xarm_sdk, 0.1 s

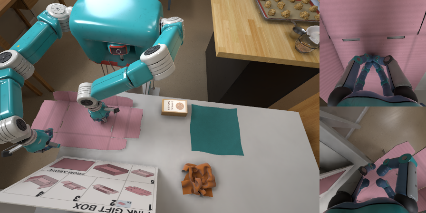R 626 -188 804, 0 0 -100, -100 0 0, 6, tips 0 0 123, 19 0 91, 0 20 91, -19 0 91. L 455 -13 775, 1 0 -100, 71 71 1, 3, tips 0 8 123, 8 0 123, 0 -8 123, -8 0 123. Base. Camera 726 267 1488, -47 -1 -88, -13 99 5
right.set_servo_cartesian([626.4, -188.5, 804.1, -180.0, 0.0, -90.2])
right.set_gripper_position(41)
right.move_thumb(0.0, 0.2, 123.4)
right.move_index(19.5, 0.0, 90.8)
right.move_middle(0.0, 19.7, 91.3)
right.move_ring(-19.5, 0.0, 90.8)
left.set_servo_cartesian([455.3, -13.1, 774.9, 179.3, 0.3, 135.0])
left.set_gripper_position(20)
left.move_thumb(0.0, 7.9, 123.0)
left.move_index(8.0, 0.0, 122.8)
left.move_middle(0.0, -8.4, 122.8)
left.move_ring(-8.4, 0.0, 122.8)
base.move(0.0, 0.0, 0.0)

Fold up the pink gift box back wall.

right.set_servo_cartesian([627.8, -188.8, 803.4, -180.1, 0.0, -90.2])
right.set_gripper_position(42)
right.move_index(19.0, 0.0, 91.5)
right.move_middle(0.0, 19.4, 91.1)
right.move_ring(-19.0, 0.0, 91.5)
left.set_servo_cartesian([454.4, -12.9, 759.9, 179.6, -0.2, 134.9])
left.set_gripper_position(19)
left.move_thumb(0.0, 7.6, 123.6)
left.move_index(9.0, 0.0, 123.7)
left.move_middle(0.0, -8.5, 123.2)
left.move_ring(-10.1, 0.0, 123.7)
base.move(0.2, 0.0, 0.0)
